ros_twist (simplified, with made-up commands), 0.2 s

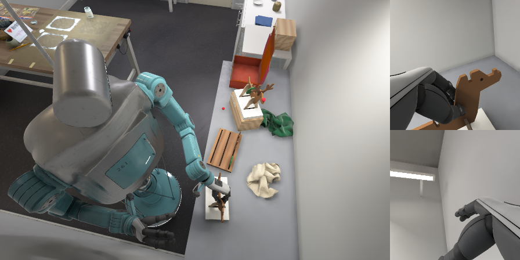R 388 -90 429, 72 69 4, 39 -45 80, 96, tips 15 -12 123, 21 106 124, 4 106 125. L 479 122 168, 29 -30 -91, -82 -57 -7, 0, tips 15 -38 124, 22 -53 125, 3 -53 125. Base. Camera 472 -92 1108, -28 42 -86, 82 58 1

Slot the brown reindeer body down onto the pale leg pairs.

right_twist: {linear: {x: 0.000, y: 0.000, z: 0.000}, angular: {x: 0.00, y: 0.00, z: 0.00}}
right_gripper: {position: 0.096}
right_thumb: {thumb_x: 0.000, thumb_y: 0.000, thumb_z: 0.000}
right_index: {index_x: 0.000, index_y: 0.000, index_z: 0.000}
right_middle: {middle_x: 0.000, middle_y: 0.000, middle_z: 0.000}
left_twist: {linear: {x: -0.001, y: 0.002, z: 0.028}, angular: {x: -0.01, y: 0.01, z: 0.00}}
left_gripper: {position: 0.000}
left_thumb: {thumb_x: 0.000, thumb_y: 0.000, thumb_z: 0.000}
left_index: {index_x: 0.000, index_y: 0.000, index_z: 0.000}
left_middle: {middle_x: 0.000, middle_y: 0.000, middle_z: 0.000}
cmd_vel: {linear: {x: 0.000, y: 0.000}, angular: {z: 0.00}}
